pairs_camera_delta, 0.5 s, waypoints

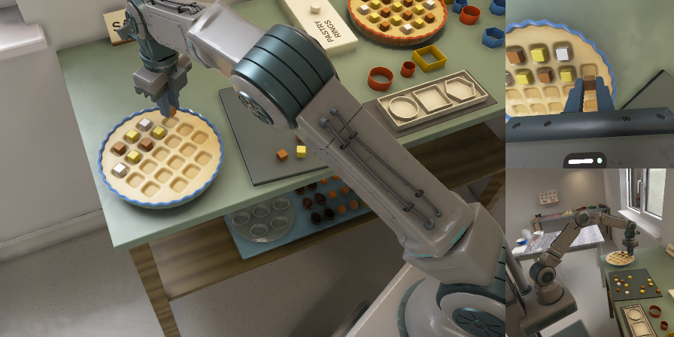R -166 -123 1018, -1 59 81, 55 -67 49, 17. Camera 829, 1 -58 -81

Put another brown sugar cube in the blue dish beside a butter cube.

position x=-2 y=+5 z=+6 rotation rx=+0.0 ry=+0.0 rz=+0.5 grip=-1
